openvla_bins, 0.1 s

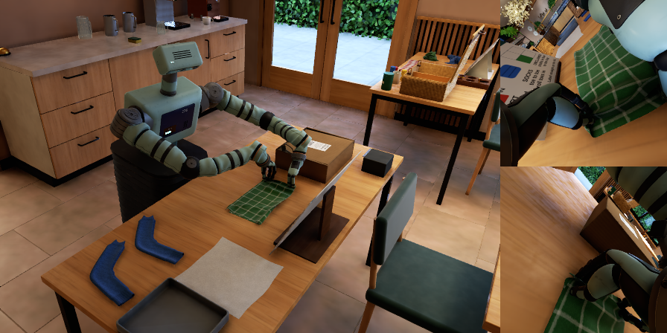R 80 53 1818, -3 87 49, 69 -34 64, 13, tips 13 23 105, 18 48 106, 3 49 106. L 180 83 1758, -2 87 50, 28 -47 84, 0, tips 13 -31 105, 17 -44 105, 3 -39 106. Base. Camera 968, 2 -87 -50

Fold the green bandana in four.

127 128 128 128 128 128 0 128 128 128 128 126 127 128 126 128 128 128 128 128 128 128 0 128 128 128 128 128 128 128 128 128 128 128 128
